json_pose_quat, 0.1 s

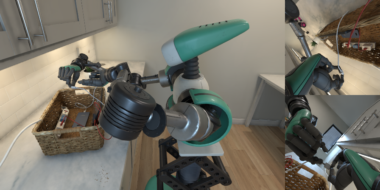R 580 20 1184, 4 71 -70, -10 70 71, 0, tips 17 35 106, 19 54 108, 6 44 69, -10 41 61, -22 40 55. L 518 4 1201, 99 15 -4, -11 84 53, 21, tips 15 -22 124, 15 -71 125, 7 -44 74, -10 -40 66, -22 -39 60. Base. Camera 202 649 1494, 6 -88 -47, -100 -7 1
{"right": {"position": [0.580, 0.020, 1.184], "rotation": [0.036, -0.039, 0.921, 0.385], "gripper": 0.000, "thumb": [0.017, 0.035, 0.106], "index": [0.019, 0.054, 0.108], "middle": [0.006, 0.044, 0.069], "ring": [-0.010, 0.041, 0.061], "little": [-0.022, 0.040, 0.055]}, "left": {"position": [0.518, 0.004, 1.201], "rotation": [0.648, 0.145, 0.708, 0.242], "gripper": 0.021, "thumb": [0.015, -0.022, 0.124], "index": [0.015, -0.071, 0.125], "middle": [0.007, -0.044, 0.074], "ring": [-0.010, -0.040, 0.066], "little": [-0.022, -0.039, 0.060]}, "base": [0.000, 0.000, 0.000]}

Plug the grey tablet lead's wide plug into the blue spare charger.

{"right": {"thumb": [0.018, 0.039, 0.105], "index": [0.020, 0.049, 0.105], "ring": [-0.010, 0.041, 0.060], "little": [-0.021, 0.040, 0.055]}, "left": {"position": [0.529, 0.005, 1.194], "rotation": [0.634, 0.168, 0.703, 0.273], "index": [0.015, -0.072, 0.125], "little": [-0.021, -0.039, 0.059]}}
